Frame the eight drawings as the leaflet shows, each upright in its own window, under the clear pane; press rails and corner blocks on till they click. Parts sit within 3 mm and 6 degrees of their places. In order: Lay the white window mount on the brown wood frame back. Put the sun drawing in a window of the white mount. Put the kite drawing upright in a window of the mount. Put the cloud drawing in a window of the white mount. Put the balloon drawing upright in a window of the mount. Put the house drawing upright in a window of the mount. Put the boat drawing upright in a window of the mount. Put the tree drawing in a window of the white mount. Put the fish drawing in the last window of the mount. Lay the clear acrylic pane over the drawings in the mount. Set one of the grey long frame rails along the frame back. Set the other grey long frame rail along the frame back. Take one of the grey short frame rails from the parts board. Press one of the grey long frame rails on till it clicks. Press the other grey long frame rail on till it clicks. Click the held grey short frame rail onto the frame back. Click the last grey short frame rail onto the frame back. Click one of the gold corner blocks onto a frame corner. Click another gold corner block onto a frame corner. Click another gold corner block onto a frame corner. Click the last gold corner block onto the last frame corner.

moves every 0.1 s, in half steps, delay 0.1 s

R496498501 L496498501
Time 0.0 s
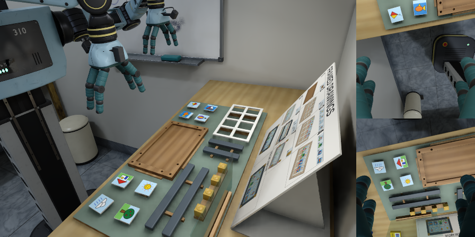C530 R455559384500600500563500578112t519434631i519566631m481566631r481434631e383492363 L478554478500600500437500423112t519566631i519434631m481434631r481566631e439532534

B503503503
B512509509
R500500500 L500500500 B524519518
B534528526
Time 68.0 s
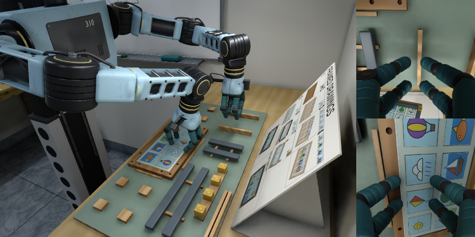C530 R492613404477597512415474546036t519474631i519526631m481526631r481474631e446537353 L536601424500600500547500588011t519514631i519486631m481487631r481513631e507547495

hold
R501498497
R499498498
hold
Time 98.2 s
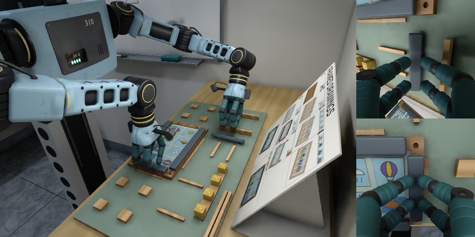C530 R469612382500600500453500412004t519490630i519511631m481511631r481490631e423530327 L532609421472583452542556572011t519513632i519486631m481486631r481514631e501556507

hold
R497514499 L492518488
R497522499 L488534479
R497526499 L485540476
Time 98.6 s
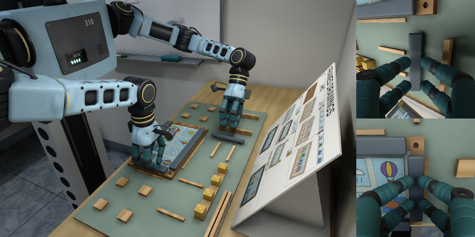C530 R469612382500600500453500412004t519491630i519511631m481511632r481491631e423530327 L532610420472583452542556572011t519513632i519486631m481486631r481514631e501556507

R497530499 L489532481
hold
R497526499
R501500497500500500500 L503496501
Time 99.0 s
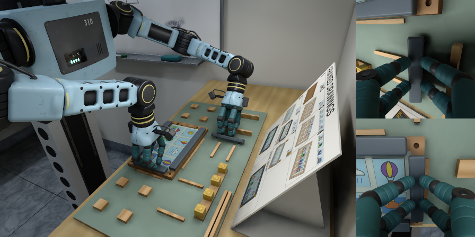C530 R470612382500600500453500412005t519492629i519512631m481512631r481492629e423531327 L530615417472583452542556572011t519513632i519486631m481486631r481514631e500558504

L503496501
hold
Lt500501499
hold
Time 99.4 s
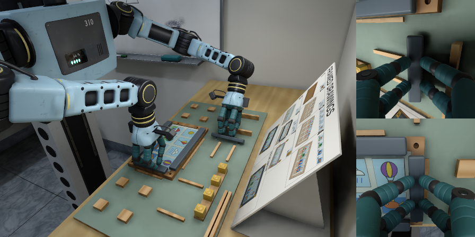C530 R470612382500600500453500412005t519491630i519512631m481512631r481491630e423531327 L531615417472583452542556572010t519513631i519486631m481486631r481514631e500559504

L498492501t500502500i500499500m500499500r500501500
R500498500 L498482501
R500492500 L486470493502500499500
R500484500 L460460481509500496500i500499500m500499500
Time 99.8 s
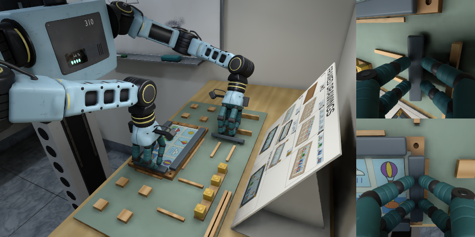C530 R470612382500600500453500412005t519491630i519512631m481512631r481491630e423531327 L531614418472583452542556572013t519515631i519486631m481486631r481514631e500558505

R494472492 L425456462518500492500
R482462475 L390460443530500484500
R467458447 L364466428540498477500
R452460419 L349474420547498474500
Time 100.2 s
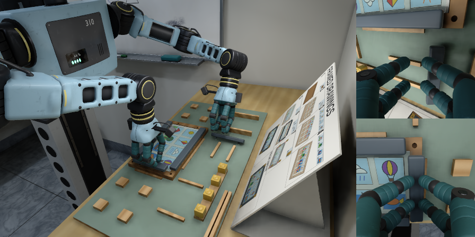C530 R469608381501600500453500412005t519491630i519512631m481512631r481491630e421529326 L522608413475588459544548576014t519515631i519485631m481485631r481515631e501556504

R442466397 L344480415550498470500
R434474385 L344486415552498469500e501486330
R432480381 L344492415552498469500e478484310
R431484380 L345498417552498469500e451482298
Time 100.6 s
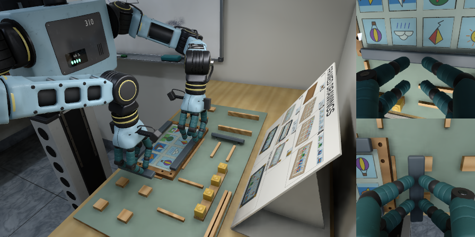C530 R461603366501600501453501412005t519491630i519512631m481512631r481491630e405526319 L498605400490598485548518586014t519515631i519485631m481485631r481515631e504555485

R436486389 L356506426547498472500
R444490402 L377514438537498476500
R458494429 L410516458526500484500
R475496461 L446512479
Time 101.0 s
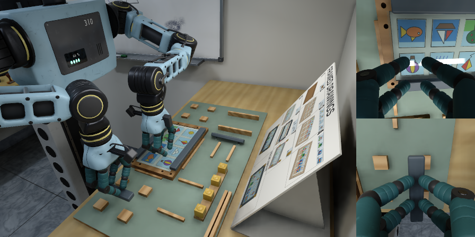C530 R451600347501600501453502412005t519491630i519512631m481512631r481491630e384526316 L475606388506599512547487587014t519515631i519485631m481485631r481515631e495553455

hold
hold
hold
hold
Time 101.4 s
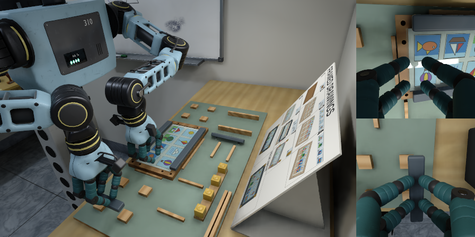C530 R448600342501600501453501412005t519491630i519512631m481512631r481491630e379526316 L468607385509598518547480586014t519515631i519485631m481485631r481515631e489553447

L500516500
L503530501
L503538503
L503532505497500499500
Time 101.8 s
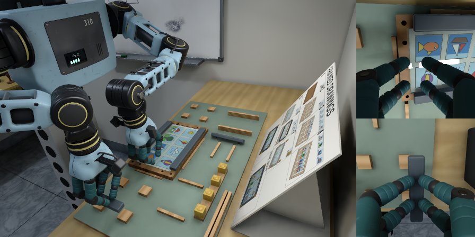C530 R448600342500600500453501412005t519491630i519512631m481512631r481491630e378526316 L469610385509598518547480586014t519515631i519485631m481485631r481515631e489553447

L504520509
L503508512
L506502513
L504500514
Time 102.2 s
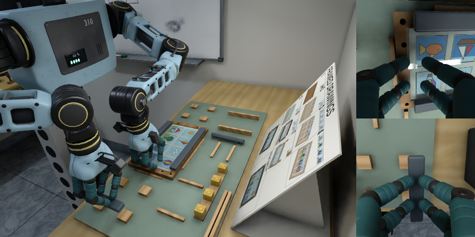C530 R448600342500600500453501412005t519491630i519512631m481512631r481491630e379526316 L469614385509598517547481586014t519515631i519485631m481485631r481515631e489555448

L505500511
L505498511
hold
hold
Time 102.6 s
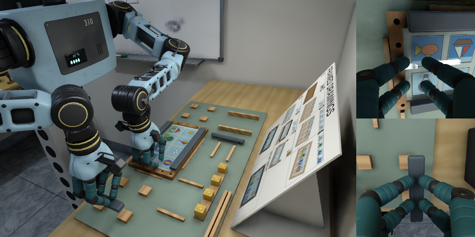C530 R448600342500600500453501412005t519491630i519512631m481512631r481491630e379526316 L470614387509598517547481586014t519515631i519485631m481485631r481515631e490555450

L498492501
L497484497
L493472494
L492466493
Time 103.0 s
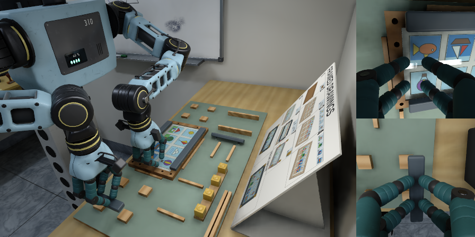C530 R448600342500600500453501412005t519491630i519512631m481512631r481491630e379526316 L470613387509598517547481586014t519515631i519485631m481485631r481515631e490555450

L493472494
hold
hold
hold
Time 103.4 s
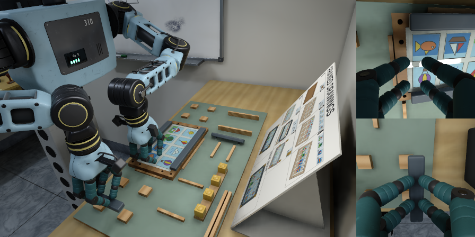C530 R448600342500600500453501412005t519491630i519512631m481512631r481491630e379526316 L469609386509598517547481586014t519515631i519485631m481485631r481515631e490553449

hold
hold
hold
L500498504
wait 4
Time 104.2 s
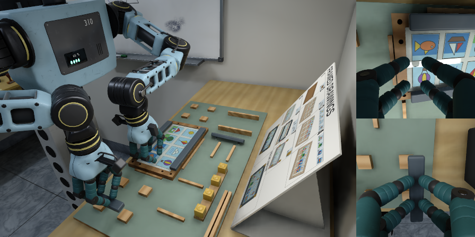C530 R448600342500600500453501412005t519491630i519512631m481512631r481491630e379526316 L469608386509598517547481586014t519515631i519485631m481485631r481515631e490553449

L499498522501520502500t500497499i500504499m500503499r500496499
L498496543503544505500t500494498i500509497m500508497r500491497
L496494563504572509500t500498499i500503499m500503499r500496499
R499498503 L496492572503590512500t500501501i500498501m500499501r500502501e543486555
L496494577501602513500e546480562
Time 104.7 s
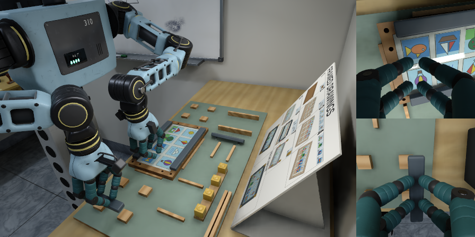C530 R448600342500600500453501412005t519491630i519512631m481512631r481491630e379526316 L469608391510598516563481576005t519511630i519490630m481490629r481509630e493553453

L496494577500608515500r500504501
L494496578499610516500i500499500
L496496577499610518500
L496500577498610519500
